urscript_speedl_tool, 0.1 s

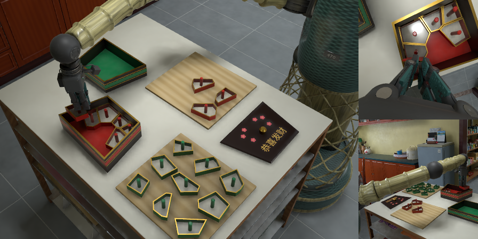R -332 915 900, 2 100 1, 9 1 -100, 11. Base. Camera 1049, 0 74 67, 100 0 0

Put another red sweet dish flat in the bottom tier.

speedl(in_tool([-0.025, 0.005, 0.015, 0.00, -0.01, -0.02]), a=5)
rq_move(255)
set_base([0.000, 0.000, 0.00])
